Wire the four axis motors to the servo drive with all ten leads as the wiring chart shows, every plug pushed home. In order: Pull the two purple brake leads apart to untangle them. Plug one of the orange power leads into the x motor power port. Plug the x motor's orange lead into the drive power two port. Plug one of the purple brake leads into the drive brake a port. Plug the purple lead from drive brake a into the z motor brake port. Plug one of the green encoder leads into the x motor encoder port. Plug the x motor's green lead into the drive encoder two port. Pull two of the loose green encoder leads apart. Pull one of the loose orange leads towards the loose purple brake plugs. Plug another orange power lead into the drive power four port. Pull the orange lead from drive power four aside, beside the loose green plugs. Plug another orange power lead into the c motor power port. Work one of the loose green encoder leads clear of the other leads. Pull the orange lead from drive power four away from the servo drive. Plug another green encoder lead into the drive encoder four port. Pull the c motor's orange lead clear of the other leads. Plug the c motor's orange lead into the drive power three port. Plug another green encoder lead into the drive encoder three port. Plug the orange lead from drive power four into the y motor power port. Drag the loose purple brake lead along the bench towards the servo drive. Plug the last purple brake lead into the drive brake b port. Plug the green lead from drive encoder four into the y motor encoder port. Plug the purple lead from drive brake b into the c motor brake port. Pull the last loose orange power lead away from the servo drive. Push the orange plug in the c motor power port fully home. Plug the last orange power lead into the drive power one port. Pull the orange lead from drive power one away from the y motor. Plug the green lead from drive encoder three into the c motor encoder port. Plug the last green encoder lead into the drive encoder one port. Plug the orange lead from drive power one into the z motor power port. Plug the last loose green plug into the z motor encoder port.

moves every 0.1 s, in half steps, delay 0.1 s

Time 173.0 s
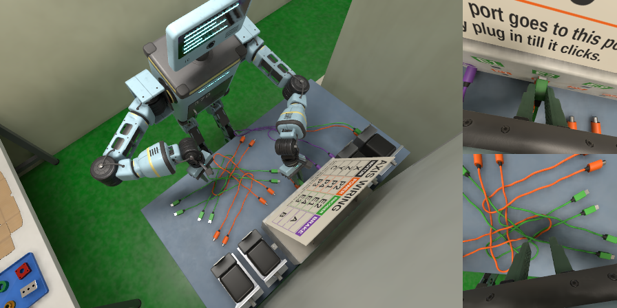C564 R458764350521597485444500417032e371712338 L558775345534586461424501436016e557732441

L511500488
hold
hold
R505506497500492500500 L509500490
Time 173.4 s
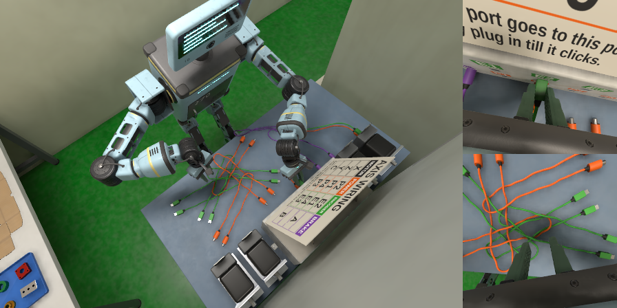C564 R458764350521597485444500417032e371712338 L558775345534586461424501436016e557732441

R509510496498480500500 L506500493495500497514
R514516493499462498500 L503500497
R518520494499448498500 L498502501
R519522497499440496500 L495500505
